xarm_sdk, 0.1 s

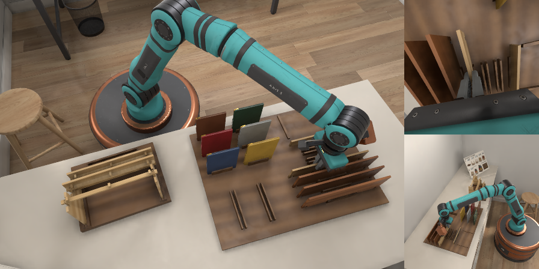R 814 342 62, 0 0 -100, -97 23 0, 5. Base. Camera 998 -154 930, -45 23 -86, 47 88 -1
arm.set_servo_cartesian([814.2, 342.3, 62.3, -179.9, 0.2, -103.1])
arm.set_gripper_position(39)
base.move(0.0, 0.0, 0.0)

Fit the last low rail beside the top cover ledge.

arm.set_servo_cartesian([814.1, 342.3, 63.4, -179.9, 0.2, -103.1])
arm.set_gripper_position(0)
base.move(-0.1, 0.0, 0.0)
